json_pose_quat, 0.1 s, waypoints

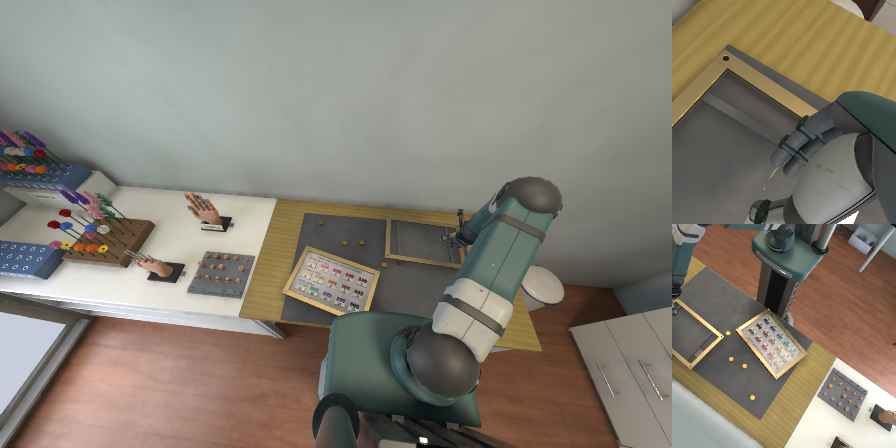R 566 -256 91, 31 46 -83, 5 -88 -47, 33, tips 15 21 124, 21 70 125, 4 70 125. Base. Camera 11 181 967, 56 6 -83, 11 -99 0
{"arm": {"position": [0.566, -0.256, 0.091], "rotation": [0.243, -0.957, 0.017, -0.159], "gripper": 0.033, "thumb": [0.015, 0.021, 0.124], "index": [0.021, 0.070, 0.125], "middle": [0.004, 0.070, 0.125]}, "base": [0.000, 0.000, 0.000]}

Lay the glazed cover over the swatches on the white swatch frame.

{"arm": {"position": [0.535, -0.223, 0.094], "rotation": [0.282, -0.884, 0.312, -0.206], "gripper": 0.022, "thumb": [0.016, 0.033, 0.122], "index": [0.021, 0.063, 0.124], "middle": [0.004, 0.066, 0.124]}}
